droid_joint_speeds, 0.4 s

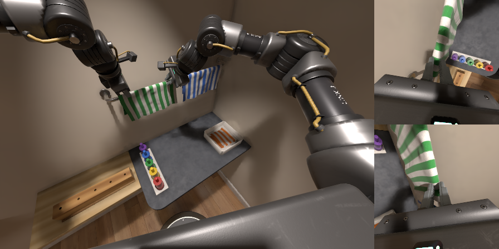R joints 101 22 -86 93 -60 -16 44, 673 -37 467, 59 41 -70, 66 25 71, 13. L joints 124 19 -112 98 -68 7 98, 612 143 469, 41 -3 -91, -87 -33 -38, 15. Torso joints 879. Base. Head -11 49. Camera 127 -15 772, 65 -13 -75, -20 -98 0

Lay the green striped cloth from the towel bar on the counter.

[0.00, 0.00, 0.00, -0.01, -0.01, 0.00, 0.00, 0.93, 0.00, 0.00, 0.00, -0.01, 0.00, 0.00, -0.01, 0.92, 0.000, 0.000, 0.000, 0.000, 0.00, 0.00]
